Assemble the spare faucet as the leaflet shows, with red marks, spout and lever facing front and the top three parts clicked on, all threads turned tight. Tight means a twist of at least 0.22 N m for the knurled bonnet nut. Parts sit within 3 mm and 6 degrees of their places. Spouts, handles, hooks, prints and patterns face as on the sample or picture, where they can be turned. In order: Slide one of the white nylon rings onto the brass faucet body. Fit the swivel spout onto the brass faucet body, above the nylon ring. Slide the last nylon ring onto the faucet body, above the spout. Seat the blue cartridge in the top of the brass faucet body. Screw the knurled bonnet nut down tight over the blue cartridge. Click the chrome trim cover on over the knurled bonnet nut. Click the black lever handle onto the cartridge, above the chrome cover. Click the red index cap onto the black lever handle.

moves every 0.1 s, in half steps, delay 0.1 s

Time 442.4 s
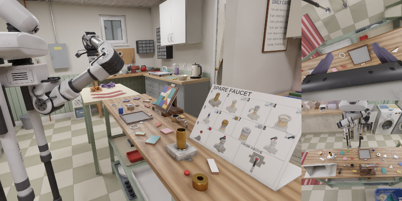C515 R416534518499600500471499596110e459508444

hold
R500494500
R498482502
R495472518
R490470539500502500500
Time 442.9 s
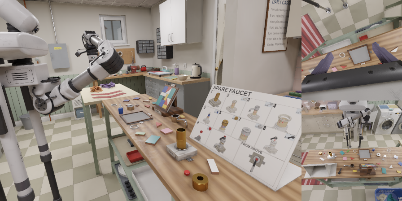C515 R416531518499600500471499596110e458507444

R482486565
R475508586500502500462
R472532598500504500500e494502597
R472544600e498522604
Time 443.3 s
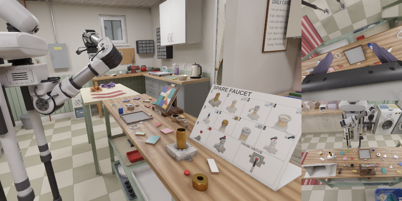C515 R412530532499600500472500596110e456502455

R472554598502504500500e496526600
R472558598e487518589
R472562596502504500500
R474566594
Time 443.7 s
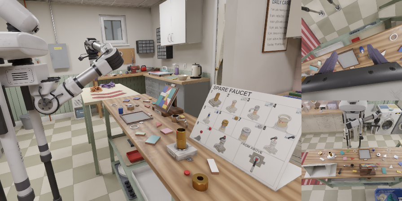C515 R405542554500600500475500597072e453506479

R475568592
R475570590502502500500
R473572590502504500500
R473574588
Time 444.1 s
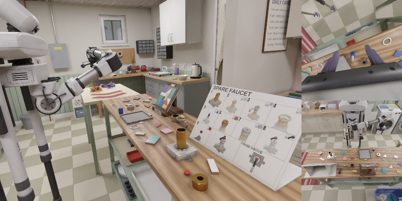C515 R400554569500600500477500597072e449510491

R475576588500502500500
R477576586500502500500
R477578584502504500500
R477580582
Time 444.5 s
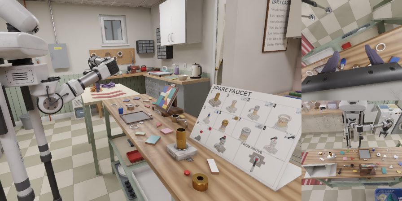C515 R395569586500600499479501598072e442518506

R478580573502502502500
R482576563500502502500
R489562545
R494544526
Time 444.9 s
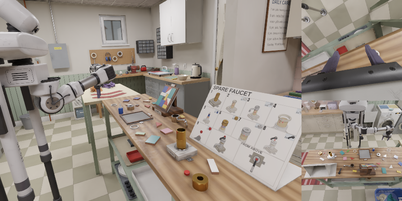C515 R390585601500600499481501598072e433529520

R497524512
R498512502
R500504500
hold
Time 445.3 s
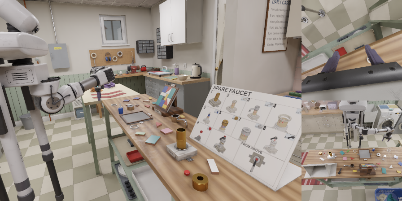C515 R390589602500600500481500598072e432530521

hold
B501501499
B510505495
B523512489
B535518483
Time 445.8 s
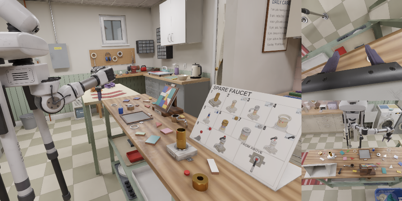C515 R393588603500600500481500598072e433530521

B537519482
B529515486
hold
hold
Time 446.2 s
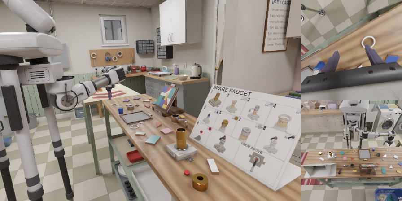C515 R412589611499600500486500599072e449530527

hold
hold
hold
hold
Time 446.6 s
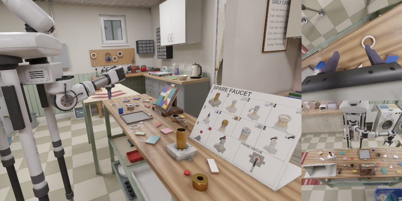C515 R411589610500600500486500599072e448530526

hold
R500492504
R503488510
R506490530500502500500
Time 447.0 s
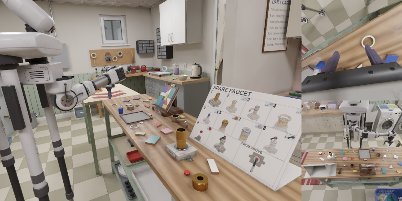C515 R411588611500600500486500599072e448530527

R509502550
R510526566500502500500
R510546570500502500500
R509558558
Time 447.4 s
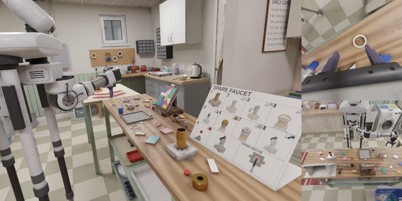C515 R412590620499600499487501599072e442532532

R508558540502502498500
R505544520
R502528508
R500514502
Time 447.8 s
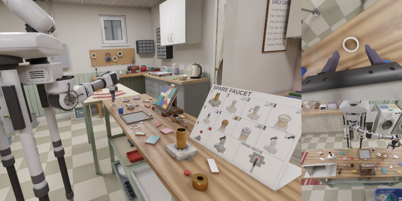C515 R413600627500600500488500599072e434540538

hold
hold
hold
R498508498
R498520498
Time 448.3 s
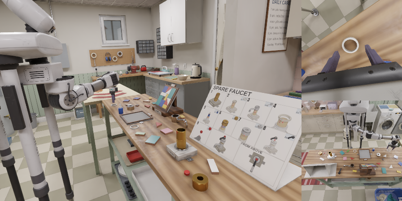C515 R413602627500600500488500599072e434540538

R498532494
R496538494500502500500
R496534496
R498528498
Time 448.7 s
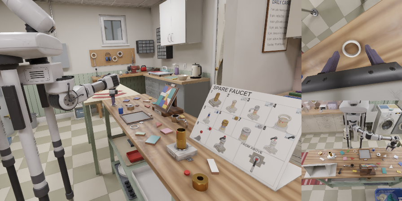C515 R413608626500600500489500599072e435543538

R500514500
hold
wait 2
R500500500500500500460
R500500500500500500460
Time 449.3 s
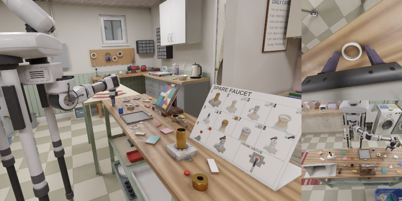C515 R412610626500600500489500599072e435544538

R500500500500500500460
R500500500500500500460
R500500500500500500460
R500500500500500500490
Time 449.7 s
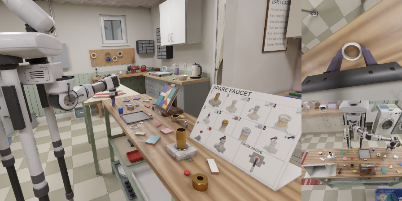C515 R413610626500600500489500599052e435544538

R500494500500500500490
R502482498500500500490
R505462488
R514442473500502500500
R527432450
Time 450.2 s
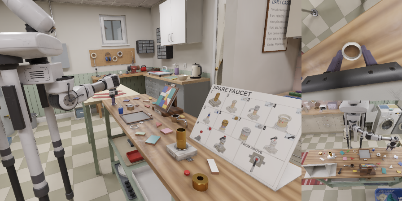C515 R413605625501600500489500599052e438541536

R542432427500506500500
R549442411498506502500
R552450401498508502500
R554458399498508500500
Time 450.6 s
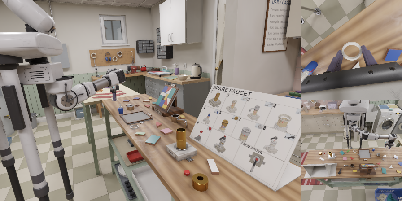C515 R422593611500600501492499600052e454532522

R556462396498508500500
R556468396498508500500
R556470394498508500500
R556474394498508500500
